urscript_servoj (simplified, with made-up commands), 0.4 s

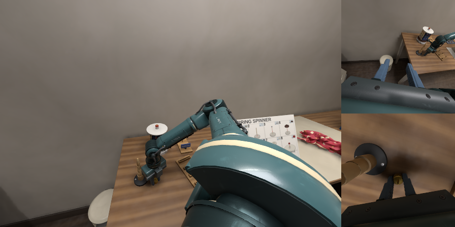R joints 87 71 -121 112 -106 59 60, 358 -347 872, 0 0 -100, -24 -97 0, 25. L joints 42 32 -8 118 -101 92 -10, 468 144 1200, 40 -72 -56, -87 -49 1, 45. Torso joints 479. Base. Head -56 26. Camera 81 -75 1438, 50 -74 -45, -83 -56 0
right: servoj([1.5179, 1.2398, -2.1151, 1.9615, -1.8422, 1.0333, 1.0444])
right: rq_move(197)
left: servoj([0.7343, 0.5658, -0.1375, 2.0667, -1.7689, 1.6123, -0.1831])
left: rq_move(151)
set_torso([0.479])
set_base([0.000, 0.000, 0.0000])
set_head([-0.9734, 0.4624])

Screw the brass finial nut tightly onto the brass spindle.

right: servoj([1.5544, 1.2705, -2.0934, 1.9947, -1.8224, 1.0913, 1.0322])
right: rq_move(255)
set_base([0.000, 0.000, -0.0001])
